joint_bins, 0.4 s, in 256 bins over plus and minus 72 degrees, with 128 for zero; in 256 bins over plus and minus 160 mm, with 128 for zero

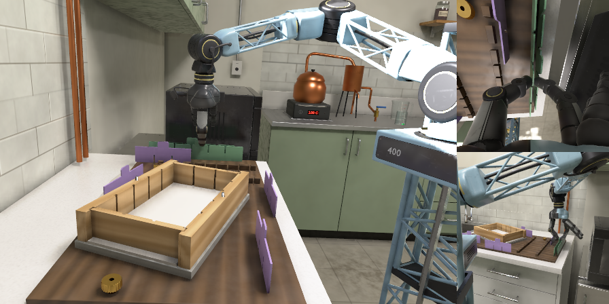R joints 96 67 77 104 105 -76 -63, 486 -517 89, -5 -9 -99, -40 -91 10, 0, tips 0 -13 176, 30 125 157, 0 11 178, -30 125 157. Torso joints 562. Camera 865 461 331, -42 -87 -26, -90 42 6

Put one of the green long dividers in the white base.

129 126 130 127 131 126 126 0 128 145 118 128 119 134 128 103 112 128 120 135 128
